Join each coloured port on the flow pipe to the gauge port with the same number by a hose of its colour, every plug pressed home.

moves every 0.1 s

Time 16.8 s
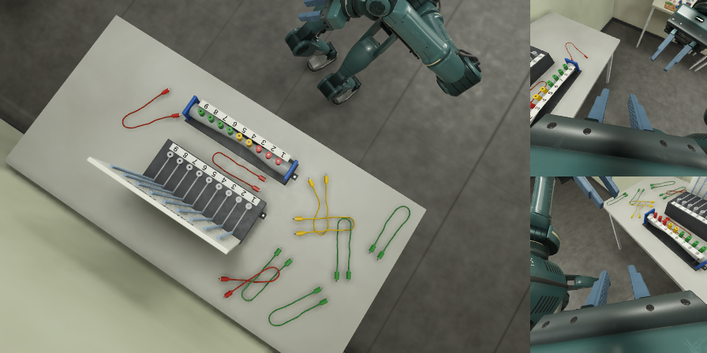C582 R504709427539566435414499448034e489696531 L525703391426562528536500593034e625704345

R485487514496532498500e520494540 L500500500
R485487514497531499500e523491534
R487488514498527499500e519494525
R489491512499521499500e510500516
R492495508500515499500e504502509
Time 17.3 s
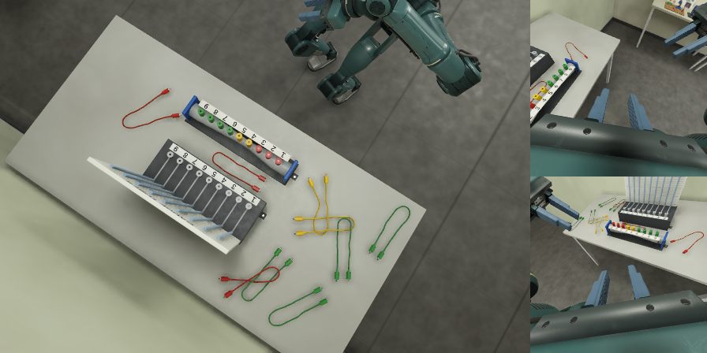C582 R497703434504561421400500495034e499694547 L525703391426562528536500593034e625704345

R496497505500510500500e502501505
R498498502
hold
hold
hold
hold
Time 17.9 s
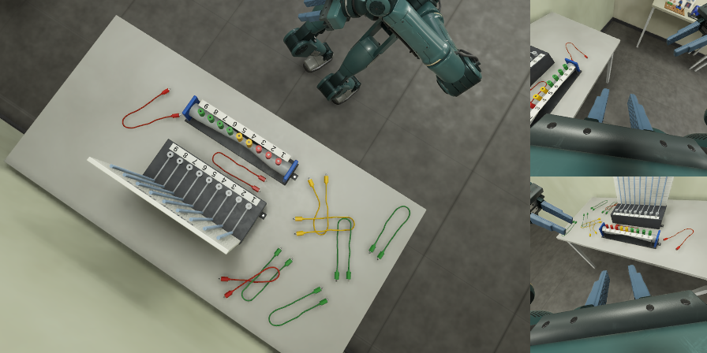C582 R496703435499561421400500502034e499694549 L525703391426562528536500593034e625704345

B505498505
B515495514
B526492525
B536489534
B544487542
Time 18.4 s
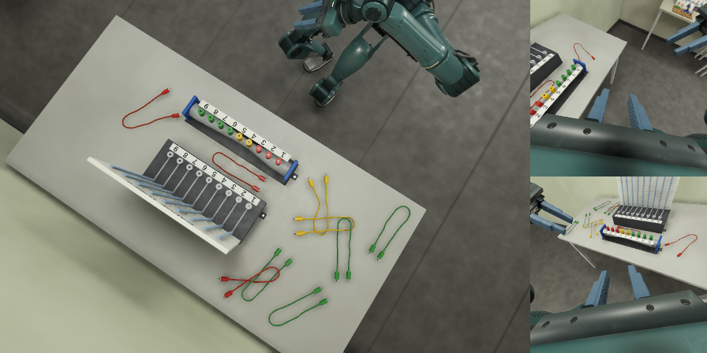C582 R488703425504561421400500495034e484694539 L521703383424561523529500596034e624704345

B551485549
B558484556
B562483560
B564482561
B562482560
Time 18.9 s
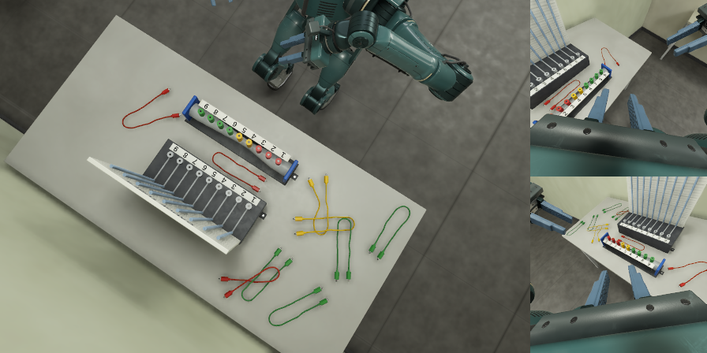C582 R469703392521562424403500474034e441694502 L510703358422562507508500600034e619704342

B562483560
B557484555
B553485551
B545487544
B537489536
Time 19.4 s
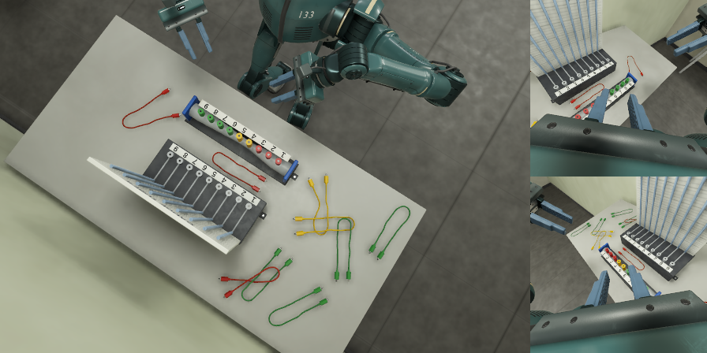C582 R458703356536562430411500455034e408694459 L505703331422562490488500599034e615704338

B527491527
B517494517
B508498508
hold
hold
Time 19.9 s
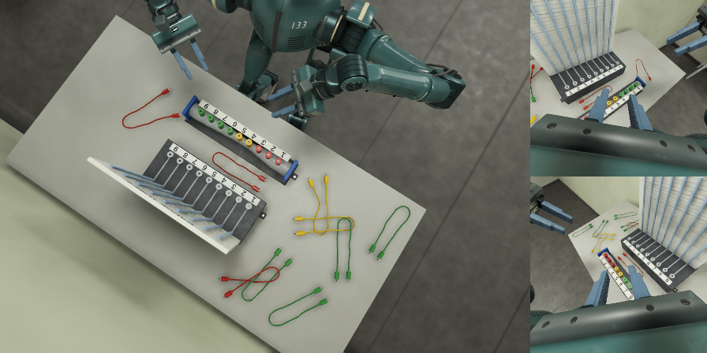C582 R457703346540562432414500449034e401694445 L505703324422562486482500598034e614704336

R500500501
hold
hold
hold
R500502500 L500502500
R500508500e500508500 L500508500e500508500
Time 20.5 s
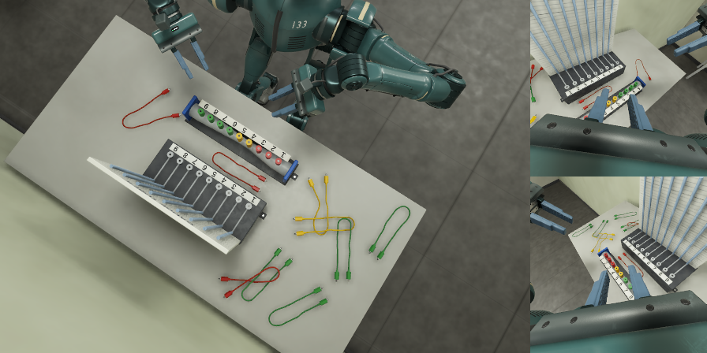C582 R457703346540561432414500450034e401694445 L505703324422562486482500598034e614704336

R500516500e500517500 L500516500e500517500
R500523500e500522500 L500523500e500522500
R500525500e499522500 L500525500e501523500
R500524500e499522500 L500524500e501522500
R500521500e500521500 L500521500e500521500
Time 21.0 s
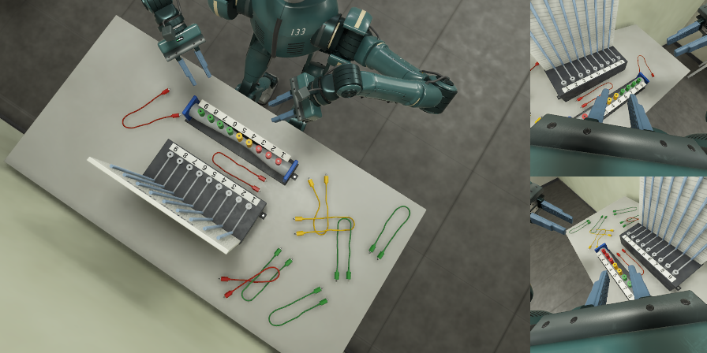C582 R457715346540561432414500450034e401705445 L505715324422562486482500598034e614715336

R500515500e501519500 L500515500e499519500
R500507500e502511499 L500507500e498510500
hold
hold
L500500500
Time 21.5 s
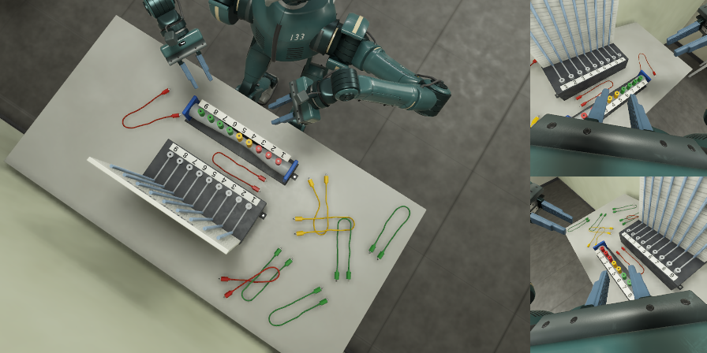C582 R457719346540562432414500450034e401711445 L505719324422562486482500598034e614720337

hold
L500501500500500500489
L497504499500499499500
L493508498501497497500
L486514497502495494500
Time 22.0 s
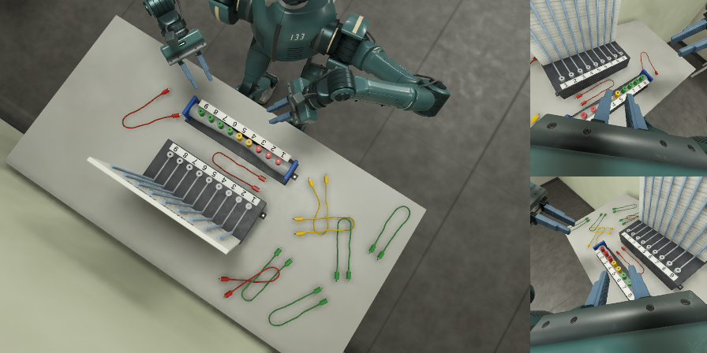C582 R457719346540562432414500450034e401711445 L503721323425564484479500598023e613719336

L480521494502493491500
L473529492504490488500
L467535491505488486500
L463539491506486485500
L463540491506486485500e441480494
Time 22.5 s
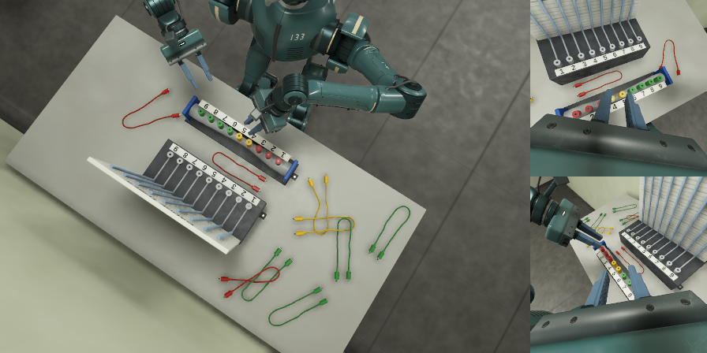C582 R457719346540562432414500450034e401711445 L486739319447582477459499591023e592709331

L463540492507486484500e437485496
L463538492508486485500e435494498
L462540492509486486500e433503499
L462540493510486487500
L465539494510486487500
